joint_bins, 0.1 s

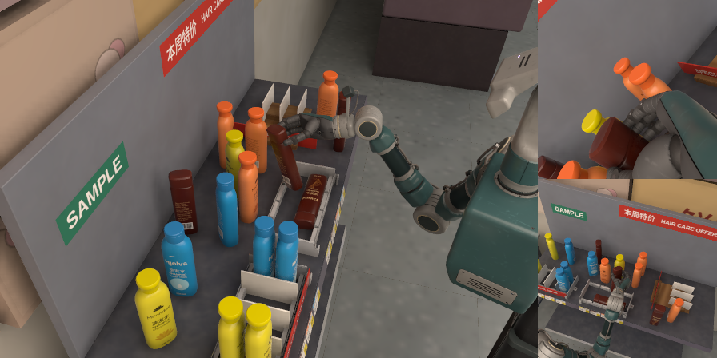R joints 22 16 -1 120 34 -67 81, 603 -101 210, 46 85 -25, 85 -50 -14, 49, tips 16 19 124, 20 82 125, 4 83 125, -13 82 121, -27 79 109. Torso joints 673. Base. Camera 67 802 975, 41 -64 -65, -84 -55 1

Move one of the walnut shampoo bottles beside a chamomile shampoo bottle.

121 124 120 122 108 159 142 91 128 128 128 128 128 128 128 128 128 128 128 128 128 128 128 129 128 128 128
